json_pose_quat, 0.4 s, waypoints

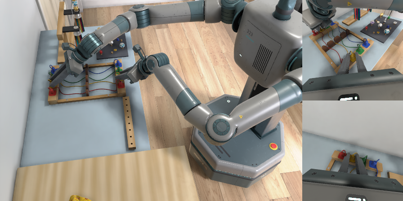R 916 -397 811, 75 -17 -64, -22 -97 0, 22. L 640 -284 808, 35 -66 -67, -88 -47 0, 23. Base. Camera 981 554 1723, -33 -54 -77, -86 51 1
{"right": {"position": [0.916, -0.397, 0.811], "rotation": [0.047, 0.899, -0.103, 0.423], "gripper": 0.022}, "left": {"position": [0.640, -0.284, 0.808], "rotation": [0.210, 0.785, -0.468, 0.348], "gripper": 0.023}, "base": [0.000, 0.000, 0.000]}

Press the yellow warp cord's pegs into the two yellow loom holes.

{"right": {"position": [0.914, -0.397, 0.814], "rotation": [0.048, 0.897, -0.102, 0.428], "gripper": 0.027}, "left": {"position": [0.639, -0.282, 0.810], "gripper": 0.021}}
